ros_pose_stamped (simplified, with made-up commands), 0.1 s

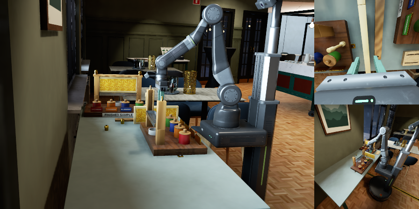R 405 -158 136, 0 0 -100, 1 -100 0, 42. Base. Camera 820 1559 503, -22 -95 -22, -98 21 4
pose: {position: {x: 0.4050, y: -0.1580, z: 0.1359}, orientation: {x: -1.000, y: -0.004, z: 0.001, w: 0.001}}
gripper: {position: 0.0417}
base: {forward: 0.0000, left: 0.0000, turn_left: 0.000}

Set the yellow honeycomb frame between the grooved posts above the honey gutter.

pose: {position: {x: 0.4270, y: -0.1580, z: 0.1099}, orientation: {x: -1.000, y: -0.004, z: 0.001, w: 0.002}}
base: {forward: -0.0001, left: -0.0002, turn_left: 0.000}
